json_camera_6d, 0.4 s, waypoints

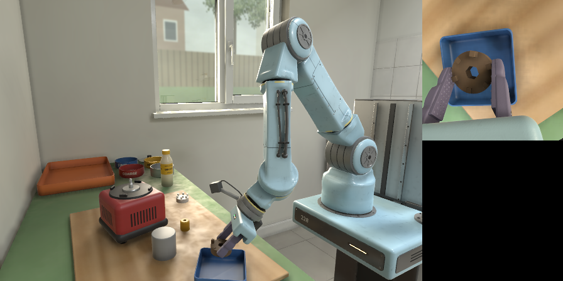R 27 234 614, -63 76 15, 2 -18 98, 46. Base. Camera 1277, -1 -98 -18
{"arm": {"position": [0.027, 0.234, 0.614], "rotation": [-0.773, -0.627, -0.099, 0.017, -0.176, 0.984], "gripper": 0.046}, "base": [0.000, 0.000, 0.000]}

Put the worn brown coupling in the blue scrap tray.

{"arm": {"position": [0.033, 0.275, 0.621], "rotation": [-0.773, -0.626, -0.100, 0.016, -0.177, 0.984], "gripper": 0.037}, "base": [0.000, 0.000, 0.000]}
